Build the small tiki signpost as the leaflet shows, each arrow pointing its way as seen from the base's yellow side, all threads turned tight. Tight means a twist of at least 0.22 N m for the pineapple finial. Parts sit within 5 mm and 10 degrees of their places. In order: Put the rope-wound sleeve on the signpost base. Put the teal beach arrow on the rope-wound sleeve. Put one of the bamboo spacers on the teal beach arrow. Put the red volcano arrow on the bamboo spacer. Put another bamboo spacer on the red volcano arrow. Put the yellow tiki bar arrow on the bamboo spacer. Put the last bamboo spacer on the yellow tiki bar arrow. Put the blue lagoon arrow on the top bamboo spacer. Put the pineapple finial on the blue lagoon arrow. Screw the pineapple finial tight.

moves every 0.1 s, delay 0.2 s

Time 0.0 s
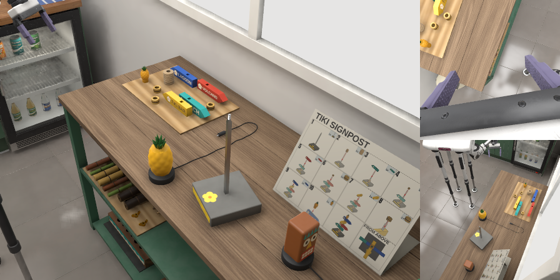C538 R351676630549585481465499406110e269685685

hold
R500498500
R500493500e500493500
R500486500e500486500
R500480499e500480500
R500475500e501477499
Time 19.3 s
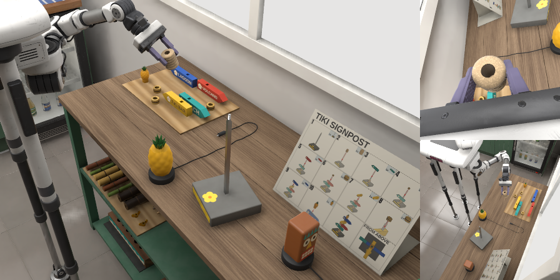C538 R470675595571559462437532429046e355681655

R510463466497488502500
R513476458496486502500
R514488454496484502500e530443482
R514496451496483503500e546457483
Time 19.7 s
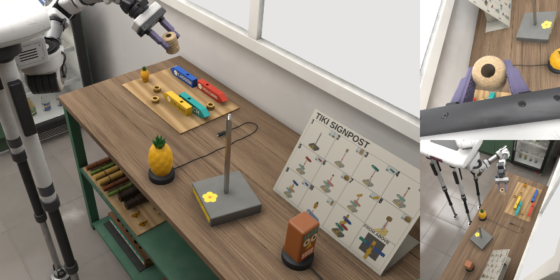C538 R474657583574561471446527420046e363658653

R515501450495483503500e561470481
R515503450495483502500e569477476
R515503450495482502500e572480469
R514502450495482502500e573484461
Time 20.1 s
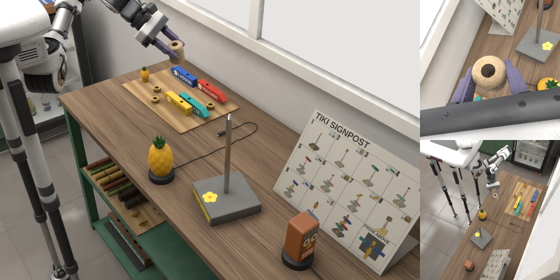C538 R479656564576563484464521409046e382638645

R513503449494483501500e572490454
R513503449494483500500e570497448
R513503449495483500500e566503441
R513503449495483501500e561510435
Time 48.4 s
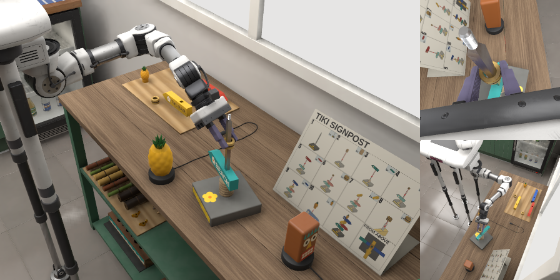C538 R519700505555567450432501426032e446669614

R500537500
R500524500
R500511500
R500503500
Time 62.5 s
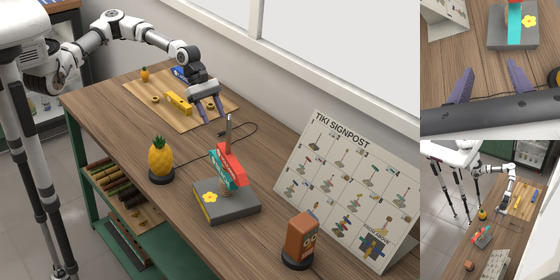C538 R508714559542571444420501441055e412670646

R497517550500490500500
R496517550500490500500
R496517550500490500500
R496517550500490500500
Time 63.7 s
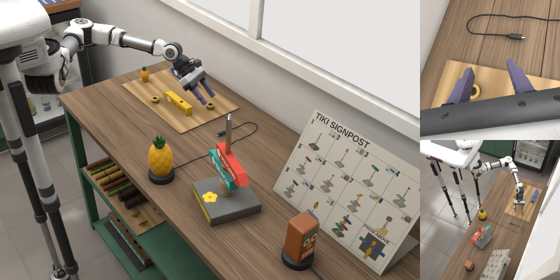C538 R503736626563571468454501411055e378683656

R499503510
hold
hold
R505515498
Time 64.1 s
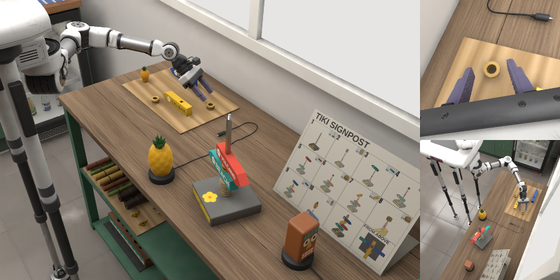C538 R501740639566571474462501407055e374686656

R510529496500500499500
R511530495
R508523497
R503512498
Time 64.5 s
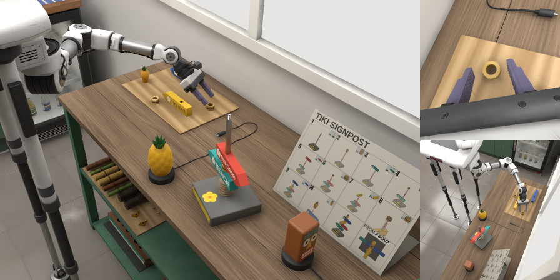C538 R504746638566570474462501407055e377689656

hold
R500500500
R500500501500500500460
R500500500500500500460
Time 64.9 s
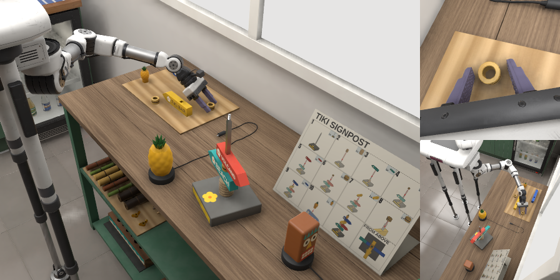C538 R506753637566570474462501407055e379693655

R500500500500500500460
hold
R500500500500500500460
R500500500500500500467
R500496500
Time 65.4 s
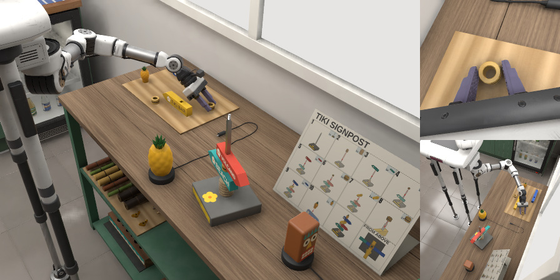C538 R506753638566570474462501407033e379693655

R500476500
R500456498
R500447491
R501449483
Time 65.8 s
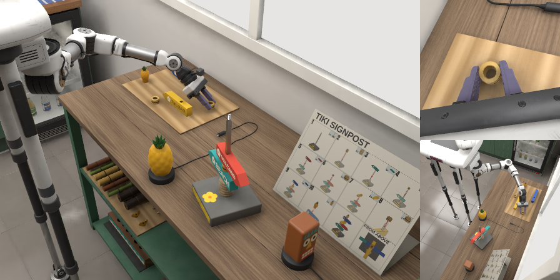C538 R506751637566570474462501407032e379690656

R501455474
R501461464
R501467457
R501471453
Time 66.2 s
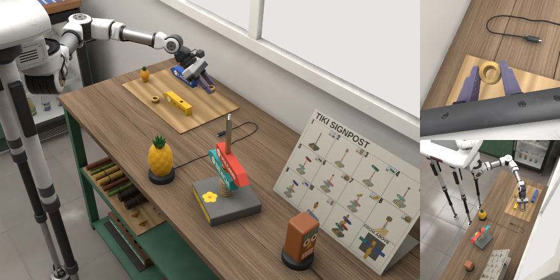C538 R506727630566570474462501407032e379676656

R501473452
R501474452
R501475452
R501475452e517481491
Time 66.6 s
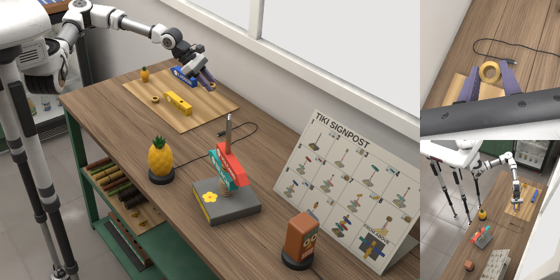C538 R506714610566570474462501407032e383661653

R500475452e520488491
R501475452e523497493
R501474451e527504494
R501474452e529502491
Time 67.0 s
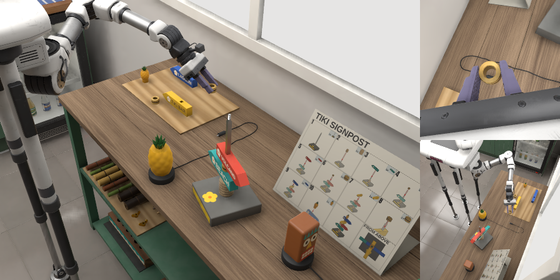C538 R506703589566571473462501408032e391652649

R501475452e530493486
R501475452e533496484
R501474452e535497482
R501474452e537500480
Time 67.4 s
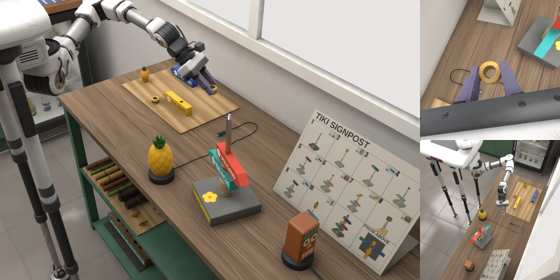C538 R507692567566571473462500408032e403651645

R501474452500499500500e537497476
R501475452e538498472
R501475452e536496469
R501474452e537499466
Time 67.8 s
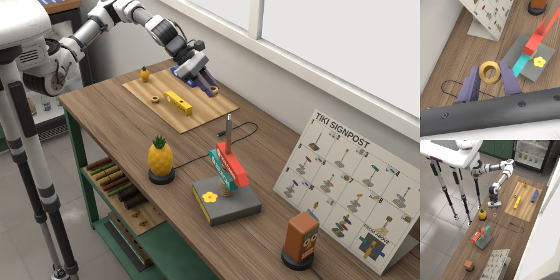C538 R507680546566571473462500408032e419650636

R501474452e534497463
R501477455e532501463
R500485472e520503476
R500495491
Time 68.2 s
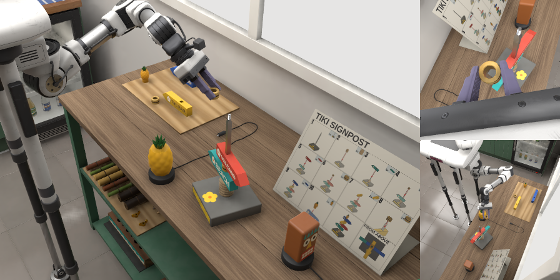C538 R507669525566571473462500407032e435649621

hold
hold
hold
hold
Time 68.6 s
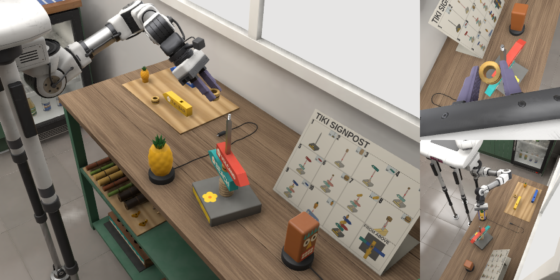C538 R507665518566570473462500407032e440650615

R514502485
R527503470
R527504468500500500500
R520505477
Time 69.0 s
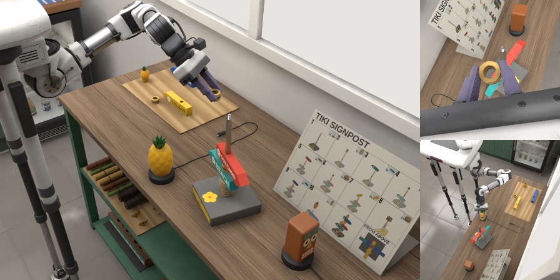C538 R510665516566570473462500407032e441650612

R510508489
R503512497
R500516499
R500521500
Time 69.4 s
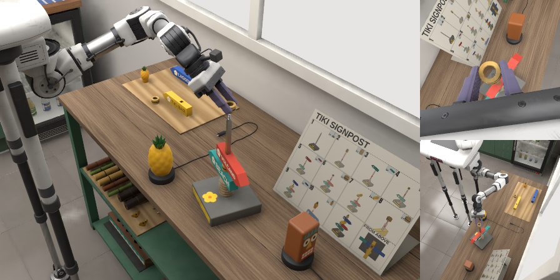C538 R518668505566570473462500407032e447650602

R500526500
R500531500
R500538500
R500543500
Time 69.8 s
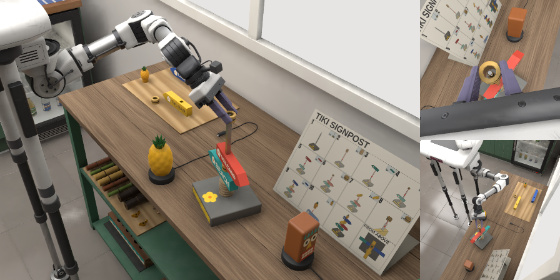C538 R519677505566570473462500407032e448654603

R500545501
R500544500
R500533500
R500520500
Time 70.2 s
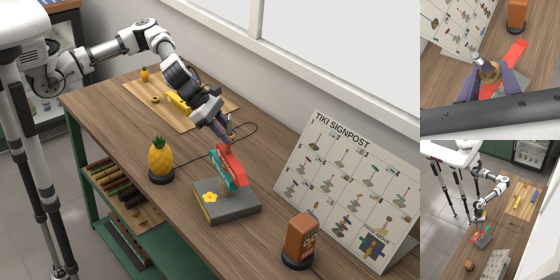C538 R519695506566570473462500407032e450662605

R500509500
R500503500
hold
hold
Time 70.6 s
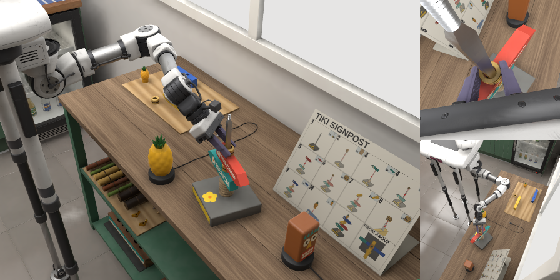C538 R519705506566570473462500407032e450667606

R500502500500500501523
hold
hold
hold
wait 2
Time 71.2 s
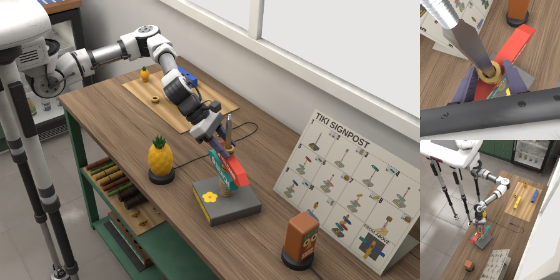C538 R519705506566570473462500407051e450667606

R491492504
R476478510
R466474520500501500500
R465482530500502500500
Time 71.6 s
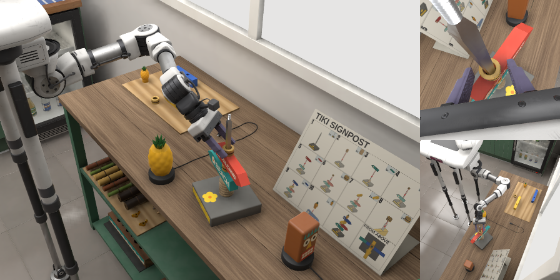C538 R516703507565571473462500407055e450667607

R472496539500503500500
R480508545500505500500
R485515547500505500495
R487517548500505500500
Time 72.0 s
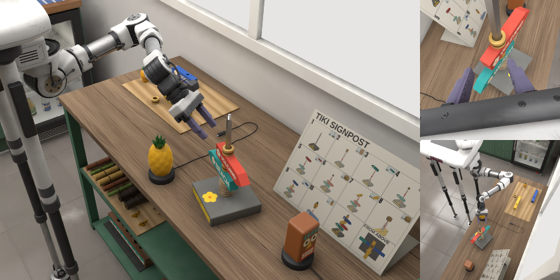C538 R503697521565570471459500409055e440663621

R487517548500506500500
R486517548500506500500
R486517547500505500500
R487517547500505500500
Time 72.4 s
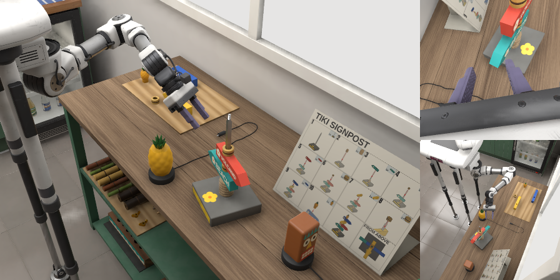C538 R496705542563570465451500413050e422672640

R487517548500506501500
R487517548500506501500
R487517548500505500500
R486518548500505500500
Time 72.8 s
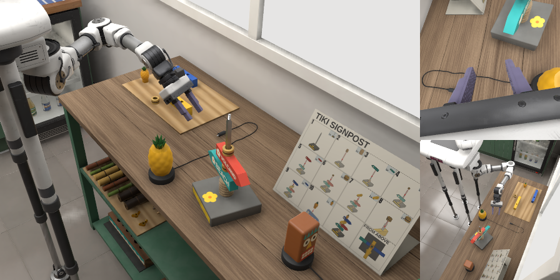C538 R490712563559570460444500417050e399680652

R486517548500505500500
R486517547500506500500
R487517547500506500500
R487517547500505500500
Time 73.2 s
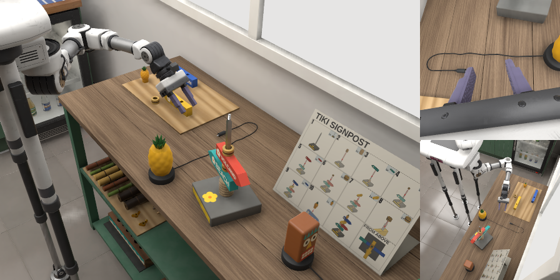C538 R484720584557570456438500421050e377688656

R486517548500505500500
R486517548500506500500
R487517548500506500500
R487517547500506500500
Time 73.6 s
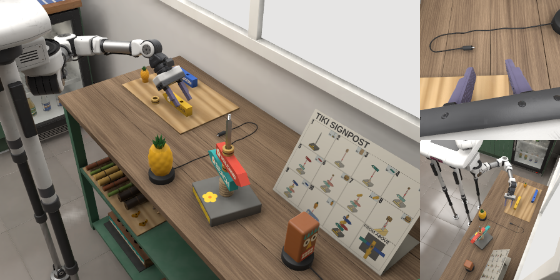C538 R478727605553569451432500426050e362697655

R486516548501505500500
R486516548501505500500
R487517548500505500500
R487517547500506500500
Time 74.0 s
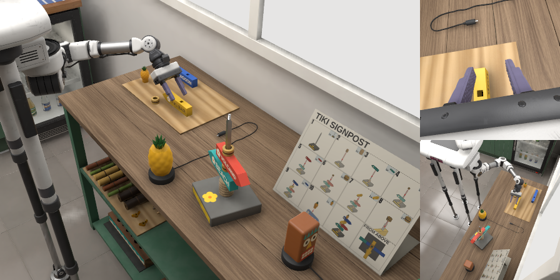C538 R472734627550569447427501432050e355704652

R490513536
R495506517
R499502504501501501500
hold
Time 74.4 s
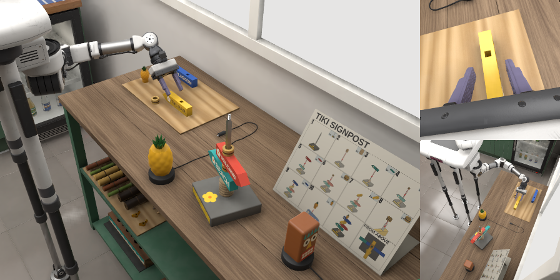C538 R467740644546569444422501437050e354707651

R501500499500500500500
R502508497
R505522493
R507530492
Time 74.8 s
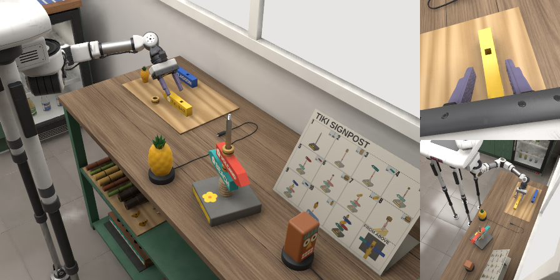C538 R467740644546569444422501438050e355707651

R506527492
R504518495
hold
hold
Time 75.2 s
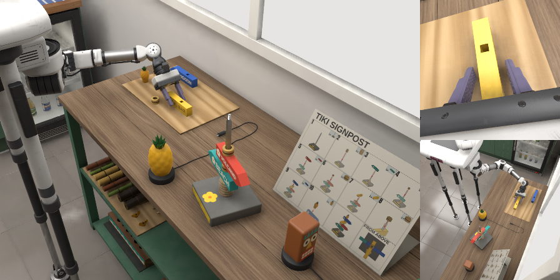C538 R470751641546569444422501438050e357712650

R500500500500500500460
R500500500500500500460
R500500500500500500460
hold
R500500500500500500460
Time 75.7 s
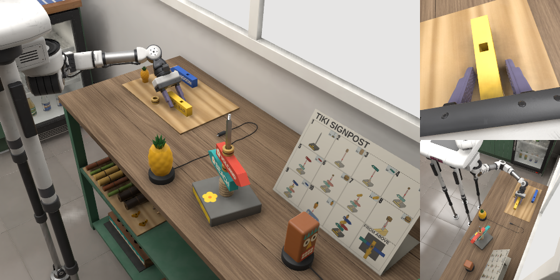C538 R470752641546569444422501437050e357713650

R500500500500500500471
R500496500
R500477499
R500455498
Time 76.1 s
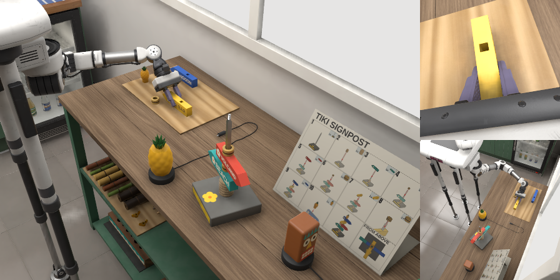C538 R470752641546569444422501437028e357713650

R501446494500498500500
R504446489500496500500
R506449482500493499500
R507452475500491499500
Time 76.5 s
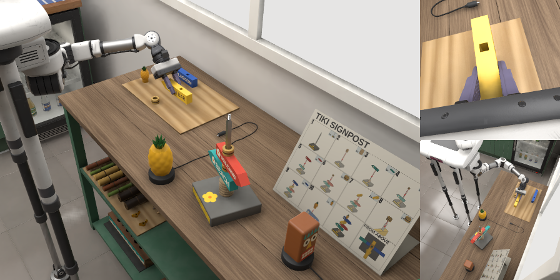C538 R471734638547569445423501436028e356705652

R509456469499489500500
R510459466499488500500
R510461464500488499500
R510462463500487499500
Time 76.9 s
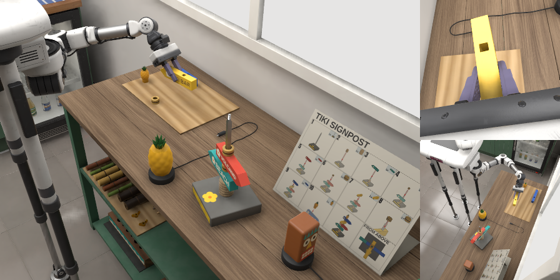C538 R474714626554569452433501425028e355694654

R511462463499487500500
R511461464499487500500
R510461464500487500500
R509461464500487499500
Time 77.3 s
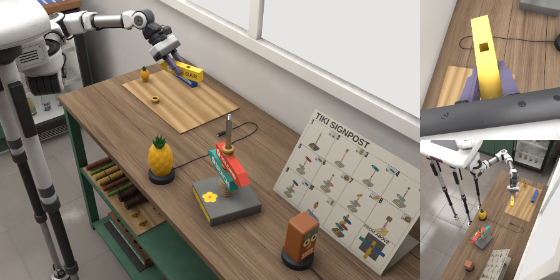C538 R479697610562569464449501414028e357677655

R510462463499487499500
R510464462499487500500e525457489
R511467460499487500500e537474492
R512471458500486500500e548485493
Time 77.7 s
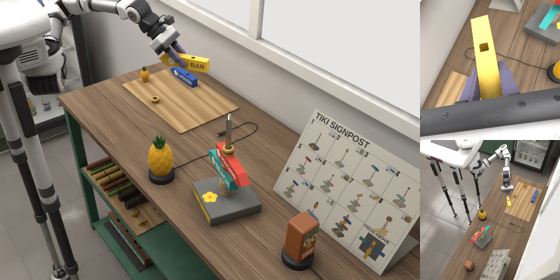C538 R483681594568569476467501406028e363654652

R512475456500486500500e557488489
R512478454500486500500e562488484
R512483452500486500500e567490478
R512488450500487499500e570493470
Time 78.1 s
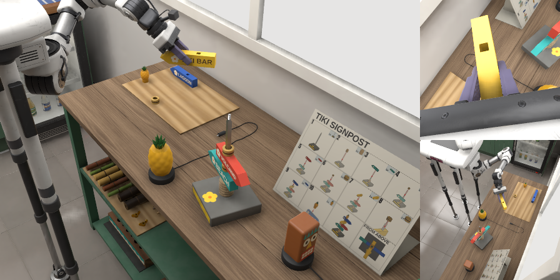C538 R488669575571569491486501401028e383645648

R513493449500487499500e571497463
R513497449500487500500e571502455
R512499449500488500500e567507449
R511501448500488500500e556502444
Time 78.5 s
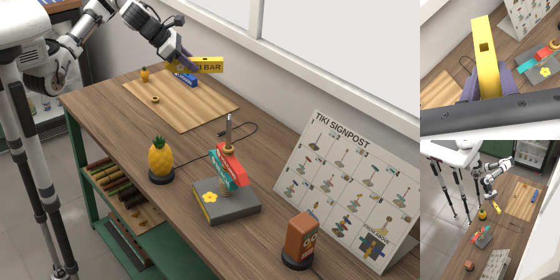C538 R493664553572569505506501400028e414641635

R511502448500488499500e542491440
R512501448500488499500
R512501448500489500500
R510501452500490500500
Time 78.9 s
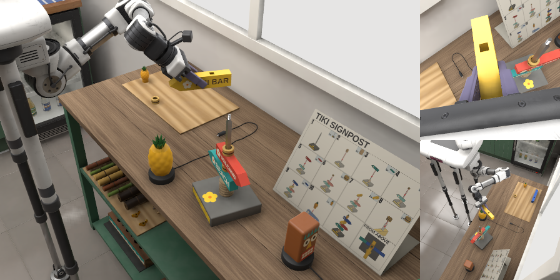C538 R499664531571569518525500403028e438641610

R506501470499493499500
R502500490
hold
R500500501500501500500
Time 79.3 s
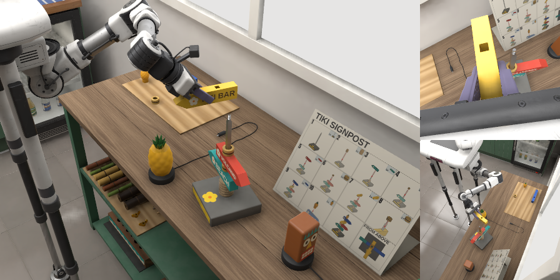C538 R503664514568568527538499407028e447637587

R502501497
R511502487
R520503477500501501500
R520505476
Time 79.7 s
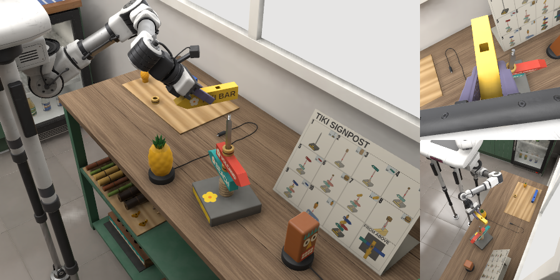C538 R503665513568568526537499407028e447637586

R515506482
R508508491
R502512497
R500518500
